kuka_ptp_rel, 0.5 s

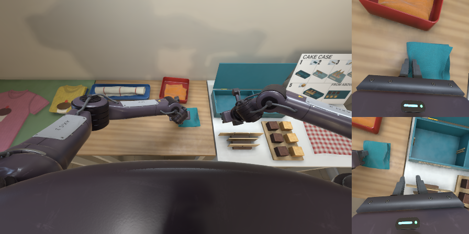R joints 54 69 -79 120 -58 -37 114, 433 -253 161, 37 0 -93, 24 -97 9, 30. L joints 57 9 -102 69 -39 -43 138, 513 -26 17, 45 -4 -89, 5 -100 7, 9. Torso joints 863. Base. Head 0 62. Camera 119 -2 755, 47 0 -88, 0 -100 0

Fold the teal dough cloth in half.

R: PTP_REL {A1 -0.03, A2 0.08, A3 -0.02, A4 0.28, A5 -0.03, A6 -0.18, A7 0.16}
L: PTP_REL {A1 0.90, A2 1.68, A3 2.40, A4 3.80, A5 -3.55, A6 -1.77, A7 1.35}
L: GRIP(8.4)
